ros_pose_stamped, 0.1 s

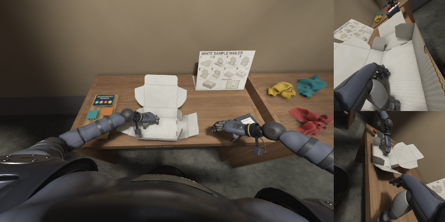R 379 -267 125, 2 6 -100, 45 89 6, 95, tips 16 -8 124, 21 101 126, 4 104 125, -12 104 122, -28 103 103. L 432 163 16, 1 0 -100, -55 84 -1, 73, tips 15 -2 124, 21 -89 125, 4 -89 124, -12 -91 122, -28 -92 108. Base. Head 8 57. Camera 115 8 720, 54 8 -84, 14 -99 0
right_pose: {position: {x: 0.3786, y: -0.2669, z: 0.1248}, orientation: {x: 0.230, y: 0.973, z: 0.031, w: 0.004}}
right_gripper: {position: 0.0952}
right_thumb: {thumb_x: 0.0156, thumb_y: -0.0077, thumb_z: 0.1241}
right_index: {index_x: 0.0212, index_y: 0.1015, index_z: 0.1256}
right_middle: {middle_x: 0.0038, middle_y: 0.1036, middle_z: 0.1253}
right_ring: {ring_x: -0.0124, ring_y: 0.1042, ring_z: 0.1217}
right_little: {little_x: -0.0284, little_y: 0.1030, little_z: 0.1031}
left_pose: {position: {x: 0.4317, y: 0.1625, z: 0.0163}, orientation: {x: -0.286, y: 0.958, z: -0.001, w: 0.004}}
left_gripper: {position: 0.0729}
left_thumb: {thumb_x: 0.0154, thumb_y: -0.0015, thumb_z: 0.1239}
left_index: {index_x: 0.0208, index_y: -0.0895, index_z: 0.1249}
left_middle: {middle_x: 0.0043, middle_y: -0.0893, middle_z: 0.1243}
left_ring: {ring_x: -0.0124, ring_y: -0.0912, ring_z: 0.1219}
left_little: {little_x: -0.0278, little_y: -0.0924, little_z: 0.1075}
base: {forward: 0.0000, left: 0.0000, turn_left: 0.000}
head: {pan: 0.141, tilt: 1.001}

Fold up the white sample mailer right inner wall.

right_pose: {position: {x: 0.3851, y: -0.2433, z: 0.1187}, orientation: {x: 0.314, y: 0.949, z: 0.013, w: -0.001}}
right_gripper: {position: 0.0805}
right_thumb: {thumb_x: 0.0147, thumb_y: -0.0024, thumb_z: 0.1246}
right_index: {index_x: 0.0213, index_y: 0.0931, index_z: 0.1258}
right_middle: {middle_x: 0.0038, middle_y: 0.0934, middle_z: 0.1259}
right_ring: {ring_x: -0.0123, ring_y: 0.0949, ring_z: 0.1214}
right_little: {little_x: -0.0276, little_y: 0.0955, little_z: 0.1072}
left_pose: {position: {x: 0.4276, y: 0.1671, z: -0.0006}, orientation: {x: -0.286, y: 0.958, z: 0.012, w: -0.005}}
left_gripper: {position: 0.0713}
left_thumb: {thumb_x: 0.0154, thumb_y: -0.0037, thumb_z: 0.1242}
left_index: {index_x: 0.0210, index_y: -0.0902, index_z: 0.1251}
left_middle: {middle_x: 0.0042, middle_y: -0.0902, middle_z: 0.1256}
left_ring: {ring_x: -0.0124, ring_y: -0.0913, ring_z: 0.1219}
